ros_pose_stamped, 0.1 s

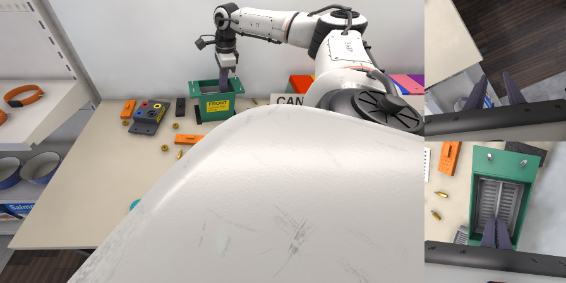R 383 -626 97, 0 0 -100, 63 -77 0, 4. L 611 157 185, 0 0 -100, -22 97 0, 40. Base. Head -60 49. Camera 109 -68 512, 33 -57 -75, -87 -50 0
right_pose: {position: {x: 0.3828, y: -0.6264, z: 0.0965}, orientation: {x: -0.942, y: -0.337, z: -0.001, w: 0.002}}
right_gripper: {position: 0.0038}
left_pose: {position: {x: 0.6114, y: 0.1574, z: 0.1853}, orientation: {x: -0.112, y: 0.994, z: -0.001, w: 0.001}}
left_gripper: {position: 0.0398}
base: {forward: 0.0000, left: 0.0000, turn_left: 0.000}
head: {pan: -1.049, tilt: 0.849}

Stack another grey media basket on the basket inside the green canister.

right_pose: {position: {x: 0.3827, y: -0.6264, z: 0.0755}, orientation: {x: -0.941, y: -0.337, z: -0.003, w: 0.002}}
right_gripper: {position: 0.0000}
left_pose: {position: {x: 0.6113, y: 0.1575, z: 0.1854}, orientation: {x: -0.112, y: 0.994, z: -0.001, w: 0.002}}
base: {forward: -0.0002, left: 0.0000, turn_left: 0.000}
